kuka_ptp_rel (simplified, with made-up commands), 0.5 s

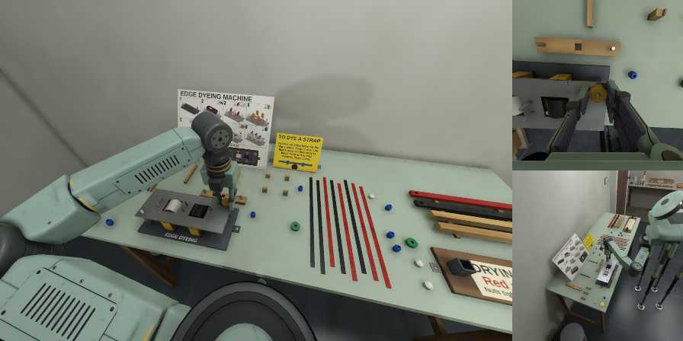R joints -71 97 75 129 75 97 -43, 583 31 97, 0 0 -100, -30 -95 0, 28. Torso joints 619. Base. Camera 237 -12 552, 71 -11 -70, -15 -99 0

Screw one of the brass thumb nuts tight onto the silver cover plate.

PTP_REL {A1 0.61, A2 -2.00, A3 -0.81, A4 -0.12, A5 0.91, A6 2.02, A7 56.57}
GRIP(0.1)
